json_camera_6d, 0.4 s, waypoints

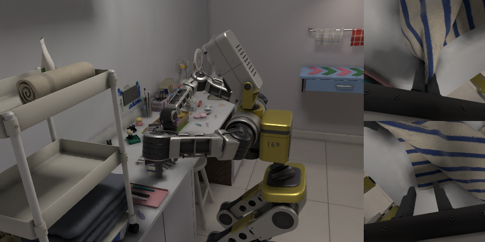R -47 168 1459, 5 93 37, -77 -20 61, 35. L -96 234 1356, 6 92 38, 99 -11 12, 2. Base. Camera 1492, -6 -93 -37
{"right": {"position": [-0.047, 0.168, 1.459], "rotation": [-0.639, 0.320, -0.700, -0.768, -0.202, 0.608], "gripper": 0.035}, "left": {"position": [-0.096, 0.234, 1.356], "rotation": [-0.147, -0.367, 0.919, 0.988, -0.107, 0.116], "gripper": 0.002}, "base": [0.000, 0.000, 0.000]}

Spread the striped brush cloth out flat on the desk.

{"right": {"position": [-0.046, 0.177, 1.463], "rotation": [-0.639, 0.319, -0.700, -0.767, -0.194, 0.612], "gripper": 0.035}, "left": {"position": [-0.096, 0.234, 1.356], "rotation": [0.125, -0.382, 0.916, 0.991, -0.005, -0.137], "gripper": 0.000}, "base": [0.000, 0.000, 0.000]}
